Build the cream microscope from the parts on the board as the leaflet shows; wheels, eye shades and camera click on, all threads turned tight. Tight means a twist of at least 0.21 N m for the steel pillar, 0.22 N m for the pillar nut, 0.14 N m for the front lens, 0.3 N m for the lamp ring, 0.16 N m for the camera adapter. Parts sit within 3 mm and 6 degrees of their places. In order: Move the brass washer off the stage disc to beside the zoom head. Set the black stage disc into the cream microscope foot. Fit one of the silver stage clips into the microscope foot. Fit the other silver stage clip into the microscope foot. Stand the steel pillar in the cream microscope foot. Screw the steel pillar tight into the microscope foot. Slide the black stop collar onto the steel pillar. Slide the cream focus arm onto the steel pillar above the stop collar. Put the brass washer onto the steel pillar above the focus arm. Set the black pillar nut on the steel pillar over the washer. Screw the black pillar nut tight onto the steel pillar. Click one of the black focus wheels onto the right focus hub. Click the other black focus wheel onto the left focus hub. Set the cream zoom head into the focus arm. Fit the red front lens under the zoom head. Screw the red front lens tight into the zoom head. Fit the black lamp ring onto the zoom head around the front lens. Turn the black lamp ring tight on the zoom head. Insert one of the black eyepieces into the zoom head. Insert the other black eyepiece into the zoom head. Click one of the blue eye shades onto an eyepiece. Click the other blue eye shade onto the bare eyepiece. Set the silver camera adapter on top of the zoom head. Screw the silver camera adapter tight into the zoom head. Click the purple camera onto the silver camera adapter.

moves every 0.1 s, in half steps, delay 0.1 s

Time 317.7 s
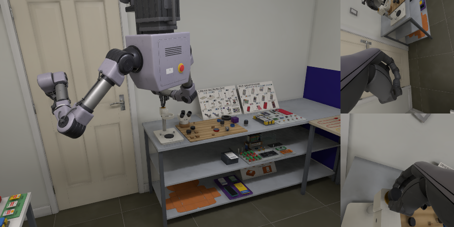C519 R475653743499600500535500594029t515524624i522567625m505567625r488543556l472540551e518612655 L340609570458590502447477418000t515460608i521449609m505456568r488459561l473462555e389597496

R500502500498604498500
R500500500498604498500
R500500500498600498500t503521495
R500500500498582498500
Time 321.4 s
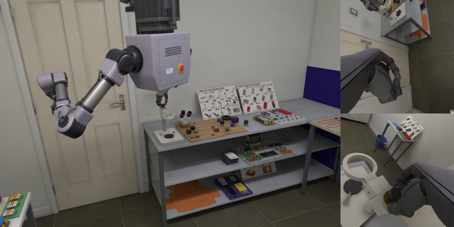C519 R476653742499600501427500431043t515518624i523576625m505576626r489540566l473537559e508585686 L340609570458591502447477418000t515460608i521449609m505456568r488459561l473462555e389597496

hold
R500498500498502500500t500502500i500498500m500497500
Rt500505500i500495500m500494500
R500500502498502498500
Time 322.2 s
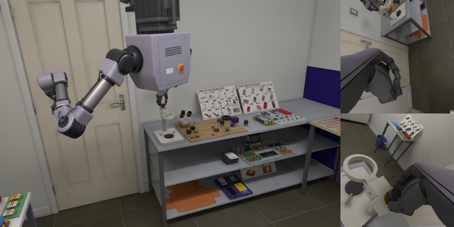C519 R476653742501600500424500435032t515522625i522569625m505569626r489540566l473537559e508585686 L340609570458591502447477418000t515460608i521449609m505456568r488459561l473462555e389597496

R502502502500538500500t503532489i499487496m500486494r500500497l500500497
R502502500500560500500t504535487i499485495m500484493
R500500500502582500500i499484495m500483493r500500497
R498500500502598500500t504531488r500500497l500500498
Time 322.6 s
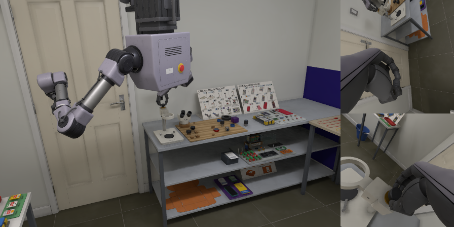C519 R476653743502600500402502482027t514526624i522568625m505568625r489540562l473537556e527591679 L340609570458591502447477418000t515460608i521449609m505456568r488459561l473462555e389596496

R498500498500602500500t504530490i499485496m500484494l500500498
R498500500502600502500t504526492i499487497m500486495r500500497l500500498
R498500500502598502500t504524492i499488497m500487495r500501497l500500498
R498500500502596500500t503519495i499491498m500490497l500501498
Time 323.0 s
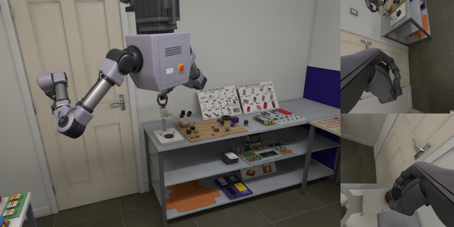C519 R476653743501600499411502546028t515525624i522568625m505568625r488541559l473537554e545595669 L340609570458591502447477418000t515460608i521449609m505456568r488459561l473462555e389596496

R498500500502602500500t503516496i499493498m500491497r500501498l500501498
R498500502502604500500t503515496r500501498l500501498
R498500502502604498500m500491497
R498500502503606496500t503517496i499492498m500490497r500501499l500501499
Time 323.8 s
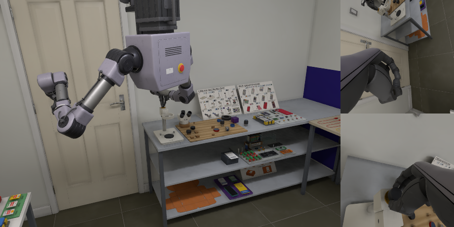C519 R475653743499600499544501590028t515525624i522568625m505568625r488543556l472540551e514612655 L340609570457590502447477418000t515460608i521449609m505456568r488459561l473462555e389597496

R500500500501578496500
R500500500498550498500
R500500500498538498500
R500500502500534498500t503520495i499491498m500490497
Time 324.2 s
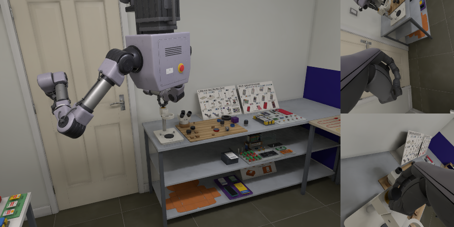C519 R476653743500600499579500561028t515525624i522568625m505568625r488543556l472540550e501609659 L340609570458591502447477418000t515460608i521449609m505456568r488459561l473462555e389597496

R500500500500534498500t502515496i499493498m500492497
R500500500500536500500t503516496
R500500500500548500500t503518495i499492498m500491497
R502500500500558500500t502516496i499493498m500492497
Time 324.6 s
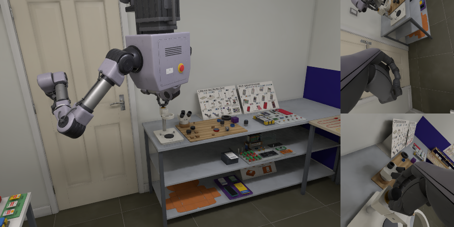C519 R476653743500600500594500535028t516524624i522568625m505568625r488543556l472540550e493605663 L340609570458591502447477418000t515460608i521449609m505456568r488459561l473462555e389597496

R500500500498540498500t502519495i499491498m500490497
R500500500498514498500t503523493i499490497m500489496
Rt503522494i499490498
Rt502517496i499492498m500491497
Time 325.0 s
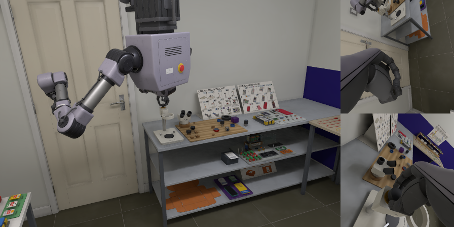C519 R476653743501600499598499517028t515525624i522568625m505568625r488543556l472540550e489601667 L340609570458591502447477418000t515460608i521449609m505456568r488459561l473462555e389597496

Rt502514497i499494499m500493498
R500500500500498500500t501505499i500497499m500497499
Rt500500499i500500499m500501500
R500500500500496500500t500499500i500501500
R500500500500492500500i500501500m500501500
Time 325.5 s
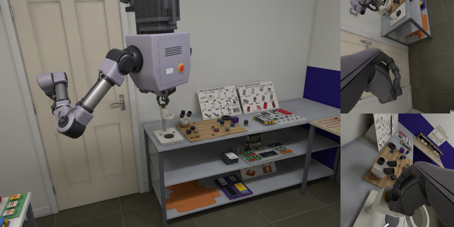C519 R476653743501600499598499519032t515523624i523569625m505569626r488543556l472540550e489602666 L340609570458591502447477418000t515460608i521449609m505456568r488459561l473462555e389597496

R500500500500470500500i500501500m500501500
R500500502500446500500t500498500i500502500m500503500
R500502500500422502500t500495500i501505500m500507499r500499502l500499502
R500500500500404502500t499494500m500506500r500499505l501498505
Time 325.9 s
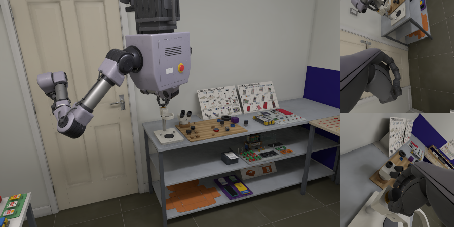C519 R475653744500600499584500554037t515521624i523572625m505573625r488542556l472540551e498608661 L340609570458591502447477418000t515460608i521449609m505456568r488459561l473462555e389596496

R500500498500396500500t500497500m500503500r500499505l501498507
R498500498500398502500t500499500r500499506
R498500498500396502500r500499505l500500504
R500500498500394502500r500499504l500500502
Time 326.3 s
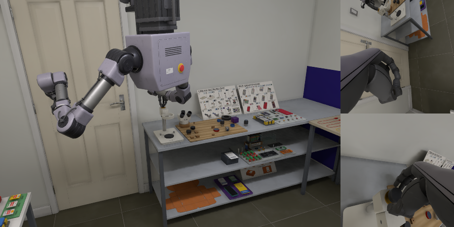C519 R475653743502600499521501598043t515517624i523575625m505576625r489541564l473538558e520612655 L340609570458591502447477418000t515460608i521449609m505456568r488459561l473462555e389596496

R500500498499396504500
R500498498499396504500l500500501
R500498498499394504500r500500501
R500498500499396504500
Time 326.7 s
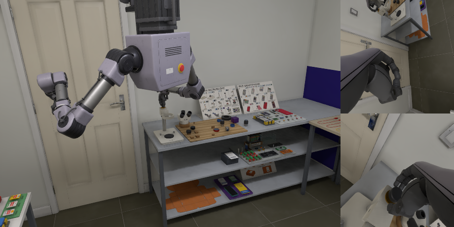C519 R475653742502600500445501584043t515517624i523575625m505576625r489540566l473538559e541604660 L340609570458591502447477418000t515460608i521449609m505456568r488459561l473462555e389596496

R502498500499398504500
R504498501498402502500
R502498502498406502500
R500498502498400502500
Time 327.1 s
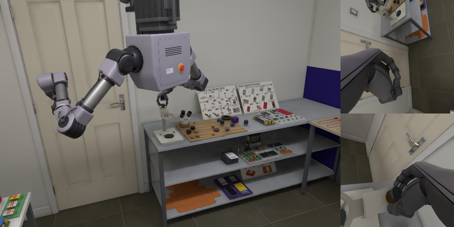C519 R476654743502600501401502515043t515517624i523575625m505576625r489540566l473538559e542594671 L340609570458591502447477418000t515460608i521449609m505456568r488459561l473462555e389597496

R502496502498400502500
R500496502498398502500
R498498500496404501500
R498498498496420499500
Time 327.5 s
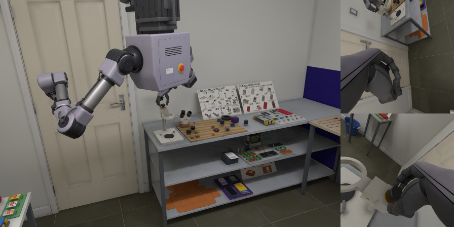C519 R476653743500600501412501452043t515518624i523575625m505576625r489540566l473538559e519589682 L340609570457590502447477418000t515460608i521449609m505456568r488459561l473462555e389597496

R499496496496446499500
R497496495496476499500
hold
hold
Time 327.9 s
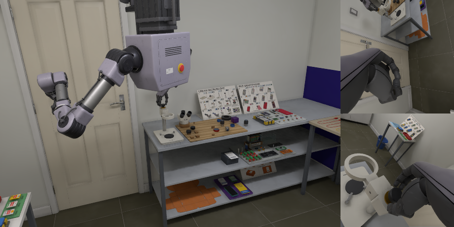C519 R476653742500600499427500432043t515518624i523575625m505576625r489540566l473538559e506583687 L340609570458591502447477418000t515460608i521449609m505456568r488459561l473462555e389597496

Ri500501500
Rt500504500i500497500m500496500
R498500500502502500500t500505500i500496500m500495500
Rm500495500
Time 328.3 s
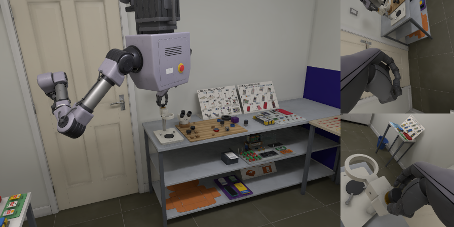C519 R476653743500600500427500432038t515520624i523573625m505573625r489540566l473538559e507584686 L340609570458591502447477418000t515460608i521449609m505456568r488459561l473462555e389597496

R500500500500504500500t500504500i500496500m500495500
R500498502500508500500t500499500m500495500
R500500500500516500500i500497501
R500502498500536500500i500497501m500499500
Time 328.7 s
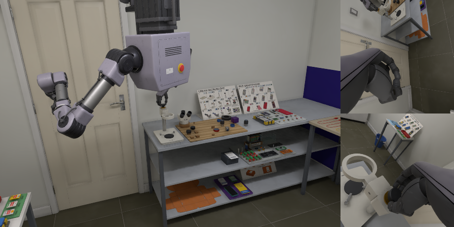C519 R476653742500600500422500437033t515521624i522569625m505568626r489540566l473538559e510586685 L340609570458591502447477418000t515460608i521449609m505456568r488459561l473462555e389596496

R502502500502560500500t501514497i500496499m500494497r500500499l500500499
R502502500502582500500t502530491i499489496m500487494r500500497l500500497
R500500500500594500500t504540484i499483493m500480491
R498500500500600502500t504536486i499483494m500481492r500500497
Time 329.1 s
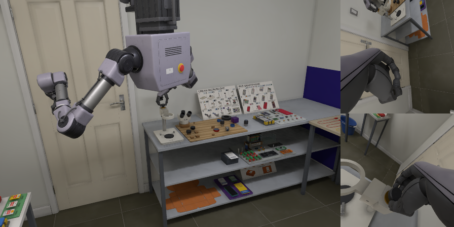C519 R476653743502600500401502489028t515525624i522568625m505568625r489540564l473538557e533593677 L340609570458591502447477418000t515460608i521449609m505456568r488459561l473462555e389596496

R498500500502600502500t504534487r500500497l500500498
R498498500504600503500t505533488i499484496l500500498
R498498500504598503500t504529490i499486496m500483493r500500497l500500498
R498498500503576505500t504526492i499488497m500486495r500500497l500500498
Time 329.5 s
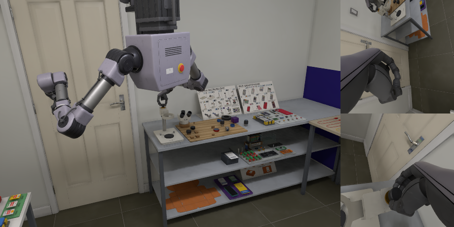C519 R475653743502600500419501559028t514525624i522568625m505568625r489540561l473538555e545598666 L340609570458591502447477418000t515460608i521449609m505456568r488459561l473462555e389596496

R496498499502554502500t503522494i499490498m500487496l500501498
R498498502502540500500t504519495i499491498m500488496r500501497l500501498
R498498502502534500500t504517496i499492498m500489496l500501498
R498500500500534500500t503515497i499493498m500490497l500501498
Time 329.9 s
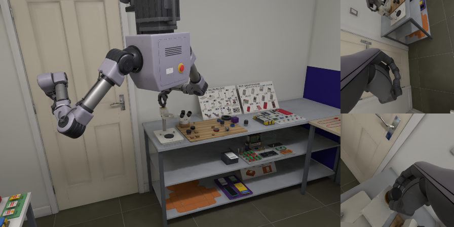C519 R475653743500600500443500582029t515525624i522568625m505568626r488541557l473539552e542603660 L340609570458591502447477418000t515460608i521449609m505456568r488459561l473462555e389597496

R498500500500538500500t503514497m500490496r500501499
R498500502500558500500t503515496l500501499
R498500502500586500500r500501499
R498500502502600498500t502517496i499492498m500489496
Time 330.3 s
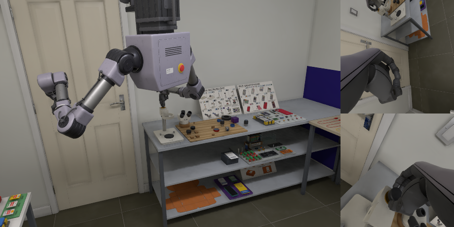C519 R475653743500600499484501599029t515524624i522568625m505568625r488542556l472540551e532609656 L340609570458591502447477418000t515460608i521449609m505456568r488459561l473462555e389597496

R498500502502604498500t502521494i499490497m500488495
R498500502500606498500t502523493m500487495
R500500502500606498500
R500500502500604498500t503523493i499490497
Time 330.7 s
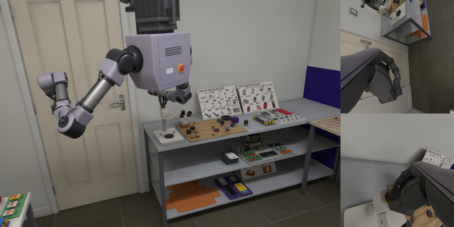C519 R475653743499600500559500581028t515524624i522568625m505568625r488543556l472540551e509612656 L340609570457590502447477418000t515460608i521449609m505456568r488459561l473462555e389597496

R500500500500602498500
R500498500500592498500
R500498500500574498500
R500498500498546498500
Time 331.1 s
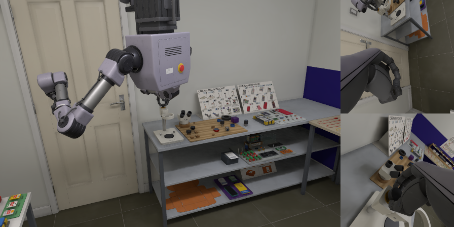C519 R476653743499600501597500526028t515525624i522568625m505568625r488543556l472540551e491604665 L340609570458591502447477418000t515460608i521449609m505456568r488459561l473462555e389597496

R500498500498520498500
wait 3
Rt503522494
R500498502
hold
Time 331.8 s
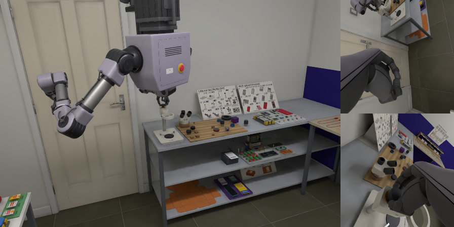C519 R476653743500600500598500518028t515525624i522568625m505568625r488543556l472540551e489601666 L340609570458591502447477418000t515460608i521449609m505456568r488459561l473462555e389597496

hold
R500498502500498500500t501513497i500494499m500492498
R500498502500496500500t500502500i500499500m500499500
R500498500500496500500t500499500i500501500m500501500
R500500500500492500500
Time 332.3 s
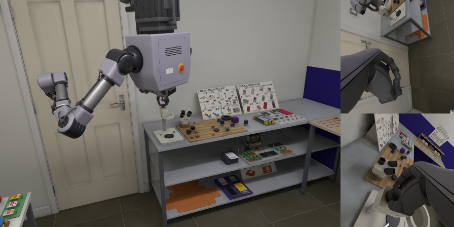C519 R476653743500600500598500520031t515523624i522569625m505569626r488543556l472540551e489602666 L340609570458591502447477418000t515460608i521449609m505456568r488459561l473462555e389597496

R500500502500468500500t500499500i500501500
R500500500500442500500i500501500m500501500
R500502498500418500500t500496500i500504500m500504500
R498502500500404500500t500494500i501505500m500507499r500499504l500499503
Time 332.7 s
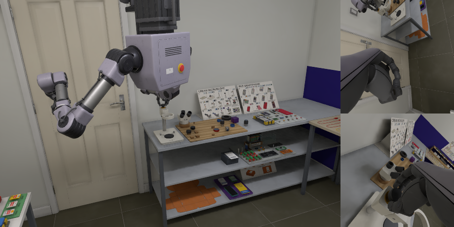C519 R475653744500600500582500557035t515521624i523571625m505571626r488543556l472540551e499609660 L340609570458591502447477418000t515460608i521449609m505456568r488459561l473462555e389596496

R498500498500398500500t500495500m500505500r500499505l501498505
R500500498502396500500t500498500i500503500r500499505l501498506
R500500498502396502500r500499506l500499505
R500500498500396502500r500499505l500500504
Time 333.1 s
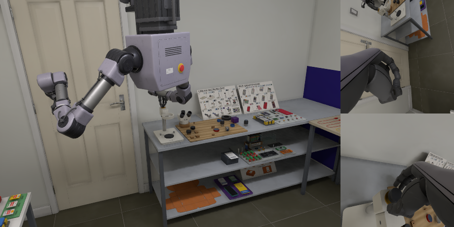C519 R475653743501600500519499598044t515517624i523575625m505576626r489541562l473538557e521612654 L340609570458591502447477418000t515460608i521449609m505456568r488459561l473462555e389596496

R498500498500394502500r500499504l500500502
R500500498498396502500
R500500498498396502500
R502498500500394502500
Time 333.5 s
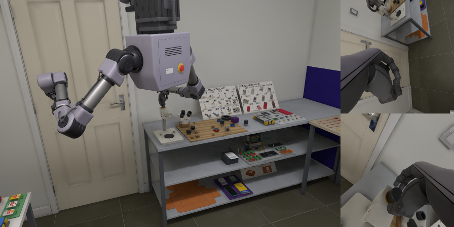C519 R475653743502600500443501582044t515517624i523576625m505576626r489540565l473538559e541603660 L340609570458591502447477418000t515460608i521449609m505456568r488459561l473462555e389596496

R504498501498400502500
R504498501498404502500
R502498500498402502500l500500501
R502498500498404502500
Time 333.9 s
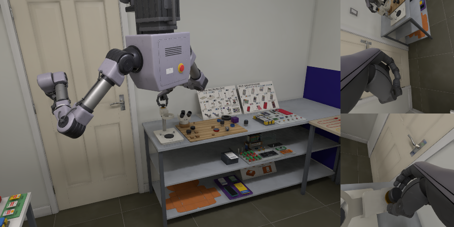C519 R476654742502600502402502521044t515517624i523576625m505576626r489540566l473538559e542594671 L340609570458591502447477418000t515460608i521449609m505456568r488459561l473462555e389597496

R502498502496400501500
R500498502496398499500
R496496499496404501500
R498498498496422499500
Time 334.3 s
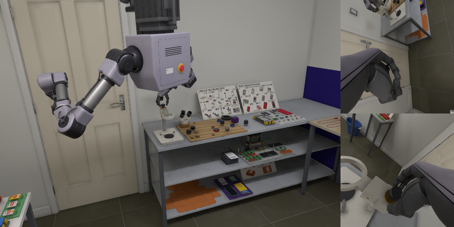C519 R476653743500600502413501450044t515517624i523576625m505576626r489540566l473538560e518589682 L340609570457590502447477418000t515460608i521449609m505456568r488459561l473462555e389597496

R499496496496448499500
R497496495
R501500496498496498500
hold
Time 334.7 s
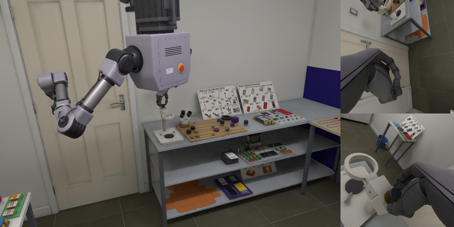C519 R476653743500600501427500431044t515517624i523576625m505576626r489540566l473538560e507584686 L340609570458591502447477418000t515460608i521449609m505456568r488459561l473462555e389597496

Rt500501500m500498500
R498500500t500504500i500496500m500495500
Rt500505500i500495500m500494500
R498500500500502500500t500505500m500494500
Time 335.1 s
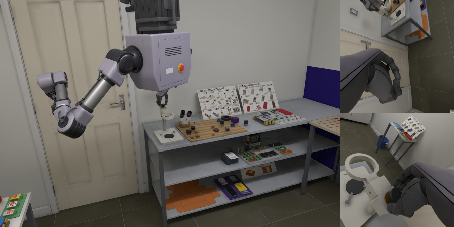C519 R476653742500600500427500431037t515520624i523573625m505572626r489540566l473538560e507584686 L340609570458591502447477418000t515460608i521449609m505456568r488459561l473462555e389597496

R500500500500504500500t500504500i500495500m500494500
R500500500500508500500t500499500i500495500m500494500
R500500500500512500500i500495500m500499499
R500502498500526500500i500495500
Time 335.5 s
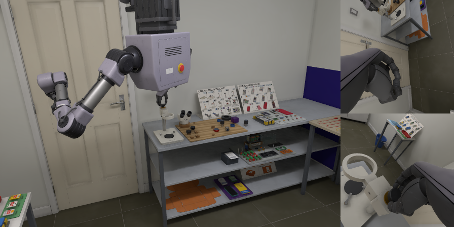C519 R475653742500600500423501436032t515520625i522567625m505567626r489540566l473538560e510586685 L340609570458591502447477418000t515460608i521449609m505456568r488459561l473462555e389597496

R502502500500544500500t500505500i500499500m500497499
R502502500500564500500t501522495i499491497m500488496r500500499l500500498
R500500502500578500500t503536487i499484494m500481492r500500497
R500500500502586500500t505542482i498479492m500477490l500500497
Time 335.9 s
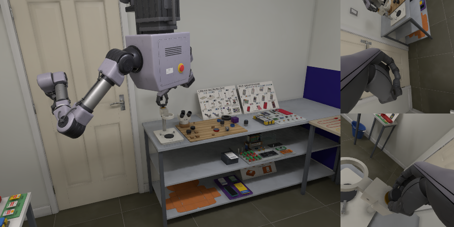C519 R476654742502600500403502476028t515523624i522566625m505567625r489540564l473538558e528592678 L340609570458591502447477418000t515460608i521449609m505456568r488459561l473462555e389596496

R500500500502588502500m500477489r500500497
R500500502502588502500t505541482i498479492m500476489r500500497l500500498
R500500502502588502500l500500498
R500500500502588502500r500500497l500500498
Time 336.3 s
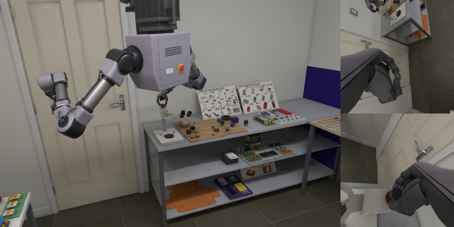C519 R475654742501600499409501540027t514524624i522566625m505567625r489540561l473538556e544595669 L340609570458591502447477418000t515460608i521449609m505456568r488459561l473462555e389596496

R500500502502588500500
R500498502502572500500t506540482r500501497l500501498
R500498500502554500500
R500500502502544498500
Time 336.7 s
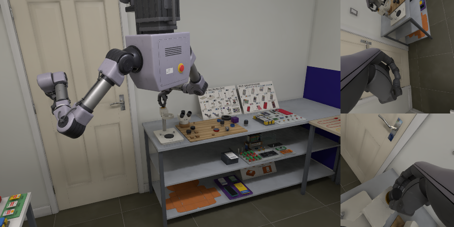C519 R475653743500600500443500582027t514525624i522566625m505568626r488541557l473539554e542603661 L340609570458591502447477418000t515460608i521449609m505456568r488459561l473462555e389597496

R500498502500540498500t507540482m500475488r500501499l500501498
R502498500500540498500
R502498500500540498500
R500498500500540500500r500501499l500501499
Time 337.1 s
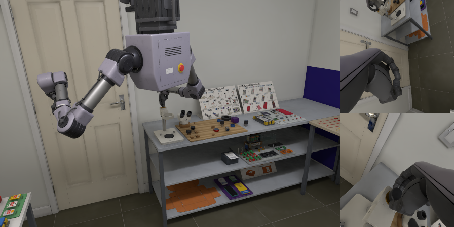C519 R475653743500600500470500595027t514525624i522566625m505568626r488542557l472540552e536608657 L340609570458591502447477418000t515460608i521449609m505456568r488459561l473462555e389597496

R500498500500540500500
R500498500500540498500
R500498500500540498500
R500498500500532498500
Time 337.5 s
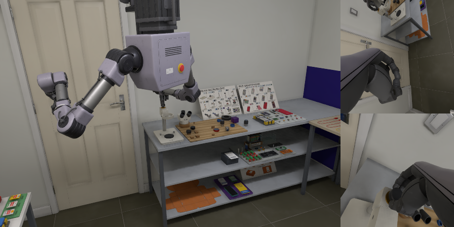C519 R475654743500600500499500600027t514525624i522566625m505568626r488543556l472540551e527611655 L340609570458591502447477418000t515460608i521449609m505456568r488459561l473462555e389597496

R500498500500522498500
R500498500500516498500
R500498498498514500500
R500498498498514500500
